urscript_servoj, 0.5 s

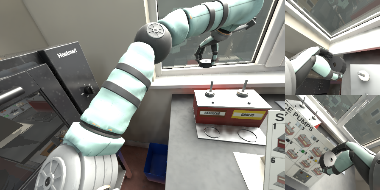R joints 115 71 -82 75 134 -77 18, 634 -240 296, -1 1 -100, 83 56 0, 47, tips 12 9 105, 19 69 105, 5 69 106. L joints 132 46 -119 48 138 -119 135, 657 316 307, 0 -1 -100, -19 -98 1, 47, tips 13 -8 105, 20 -68 105, 6 -67 105. Torso joints 181. Base. Head 54 26. Camera 161 74 498, 43 72 -54, 79 -59 -17
servoj([2.0149, 1.2393, -1.4395, 1.3070, 2.3301, -1.3448, 0.3132]) # right
rq_move(106) # right
set_thumb([0.012, 0.009, 0.105]) # right
set_index([0.019, 0.069, 0.105]) # right
set_middle([0.005, 0.069, 0.106]) # right
servoj([2.3049, 0.8065, -2.0853, 0.8328, 2.4163, -2.0854, 2.3627]) # left
rq_move(107) # left
set_thumb([0.013, -0.008, 0.105]) # left
set_index([0.020, -0.068, 0.105]) # left
set_middle([0.006, -0.067, 0.105]) # left
set_torso([0.181])
set_base([0.000, 0.000, 0.0000])
set_head([0.9380, 0.4546])

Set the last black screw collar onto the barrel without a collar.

servoj([2.0161, 1.2416, -1.4395, 1.3109, 2.3298, -1.3447, 0.3153]) # right
rq_move(154) # right
set_thumb([0.013, 0.029, 0.102]) # right
set_index([0.018, 0.058, 0.104]) # right
set_middle([0.005, 0.059, 0.104]) # right
servoj([2.2389, 0.6947, -2.0612, 0.7139, 2.4133, -2.0649, 2.3557]) # left
rq_move(155) # left
set_thumb([0.014, -0.029, 0.102]) # left
set_index([0.019, -0.058, 0.104]) # left
set_middle([0.006, -0.058, 0.103]) # left
set_base([0.000, 0.000, -0.0001])
